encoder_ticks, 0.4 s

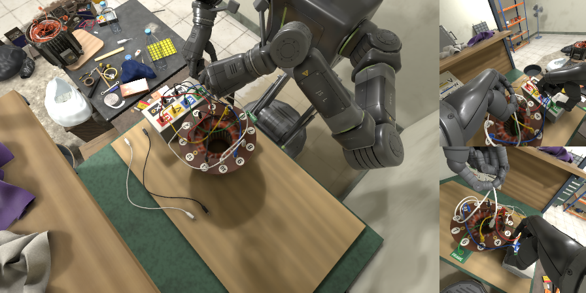R joints 112 50 -83 127 80 -72 83, 415 -85 269, -2 34 -94, 100 9 1, 14, tips 17 27 108, 17 67 108, 7 43 74, -10 41 66, -21 39 59. L joints 98 33 -58 109 76 -78 62, 462 3 353, 1 -41 -91, -92 35 -17, 0, tips 18 -39 107, 19 -52 108, 7 -45 63, -10 -43 56, -22 -42 51. Torso joints 262. Base. Camera 687 294 832, -23 -29 -93, -74 67 -2
3323,2618,1099,3493,2954,1225,2997,14,17,27,108,17,67,108,7,43,74,-10,41,66,-21,39,59,3160,2420,1386,3293,2916,1159,2751,0,18,-39,107,19,-52,108,7,-45,63,-10,-43,56,-22,-42,51,262,0,0,2048

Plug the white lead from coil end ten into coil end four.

3331,2629,1100,3505,2965,1221,2998,14,17,26,107,17,67,108,7,43,74,-10,40,66,-21,39,59,3171,2411,1386,3283,2912,1153,2757,0,21,-57,95,23,-35,96,7,-45,63,-10,-43,56,-21,-41,51,263,0,0,2048
